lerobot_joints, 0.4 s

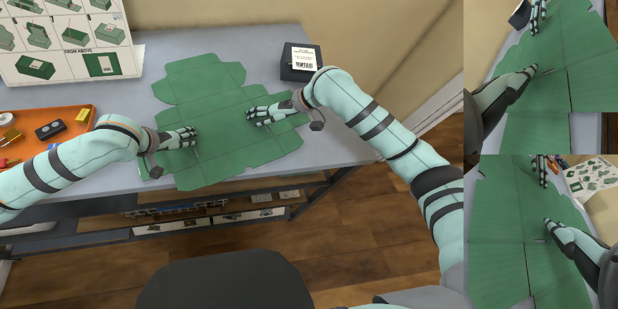R joints 40 49 -26 99 95 -85 0, 514 -203 811, -3 -5 -100, 49 87 -5, 26, tips 47 87 62, 22 121 79, 0 132 80. L joints 49 48 -49 120 67 -83 56, 453 92 812, -4 4 -100, -77 63 5, 27, tips 47 -87 63, 23 -122 80, 6 -132 81. Torso joints 199. Base. Head -8 50. Camera 157 -12 1303, 50 -9 -86, -14 -99 2
{"right_j1.pos": 40.2, "right_j2.pos": 48.6, "right_j3.pos": -25.8, "right_j4.pos": 99.2, "right_j5.pos": 95.5, "right_j6.pos": -84.8, "right_j7.pos": -0.1, "right_grip.pos": 33, "right_thumb_x.pos": 46.9, "right_thumb_y.pos": 87.4, "right_thumb_z.pos": 62.2, "right_index_x.pos": 21.7, "right_index_y.pos": 121.1, "right_index_z.pos": 79.0, "right_middle_x.pos": 0.2, "right_middle_y.pos": 131.5, "right_middle_z.pos": 79.7, "left_j1.pos": 48.7, "left_j2.pos": 48.0, "left_j3.pos": -49.1, "left_j4.pos": 119.9, "left_j5.pos": 67.0, "left_j6.pos": -83.2, "left_j7.pos": 55.9, "left_grip.pos": 33, "left_thumb_x.pos": 46.7, "left_thumb_y.pos": -87.3, "left_thumb_z.pos": 62.6, "left_index_x.pos": 23.2, "left_index_y.pos": -121.5, "left_index_z.pos": 80.2, "left_middle_x.pos": 6.4, "left_middle_y.pos": -132.2, "left_middle_z.pos": 80.7, "t1.pos": 199.5, "forward.pos": 0.0, "left.pos": 0.0, "turn_left.pos": 0.0, "pan.pos": -8.0, "tilt.pos": 49.5}

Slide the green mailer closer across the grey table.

{"right_j1.pos": 38.2, "right_j2.pos": 46.6, "right_j3.pos": -29.9, "right_j4.pos": 111.2, "right_j5.pos": 82.3, "right_j6.pos": -86.6, "right_j7.pos": 23.9, "right_grip.pos": 30, "right_thumb_x.pos": 46.9, "right_thumb_y.pos": 87.5, "right_thumb_z.pos": 62.1, "right_index_x.pos": 22.7, "right_index_y.pos": 120.7, "right_index_z.pos": 80.3, "right_middle_x.pos": 8.2, "right_middle_y.pos": 125.5, "right_middle_z.pos": 87.4, "left_j1.pos": 48.3, "left_j2.pos": 55.6, "left_j3.pos": -46.1, "left_j4.pos": 111.8, "left_j5.pos": 81.0, "left_j6.pos": -72.6, "left_j7.pos": 28.5, "left_grip.pos": 15, "left_thumb_x.pos": 46.3, "left_thumb_y.pos": -87.2, "left_thumb_z.pos": 62.6, "left_index_x.pos": 21.5, "left_index_y.pos": -119.5, "left_index_z.pos": 82.8, "left_middle_x.pos": 1.4, "left_middle_y.pos": -121.6, "left_middle_z.pos": 92.2, "t1.pos": 199.3, "forward.pos": 0.0, "left.pos": 0.1, "turn_left.pos": 0.0, "pan.pos": -7.9, "tilt.pos": 49.5}
